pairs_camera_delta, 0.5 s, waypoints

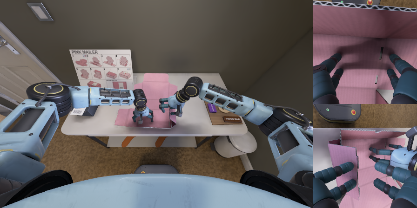R 57 39 596, -43 50 75, -90 -28 -33, 35, tips 19 -27 111, 19 24 110, -19 24 110, -19 -24 109. L -84 95 693, 0 57 82, -100 1 0, 98, tips 18 58 131, 19 -56 131, -19 -57 131, -19 58 131. Base. Head 0 55. Camera 638, 0 -57 -82

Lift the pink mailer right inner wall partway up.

R: position x=+92 y=+8 z=+6 rotation rx=-0.1 ry=+0.1 rz=-0.1 grip=+2 thumb thumb_x=+0 thumb_y=+0 thumb_z=+0 index index_x=+0 index_y=+2 index_z=+1 middle middle_x=+0 middle_y=+2 middle_z=+1 ring ring_x=+0 ring_y=-4 ring_z=+2 | L: position x=+0 y=+5 z=+6 rotation rx=+0.0 ry=+0.1 rz=+0.4 grip=-2 thumb thumb_x=+0 thumb_y=-2 thumb_z=+1 index index_x=+0 index_y=+1 index_z=+1 middle middle_x=+0 middle_y=+2 middle_z=+1 ring ring_x=+0 ring_y=-2 ring_z=+1 | base forward=+1 left=+0 turn_left=+0.0 | head pan=-0.2 tilt=-0.1
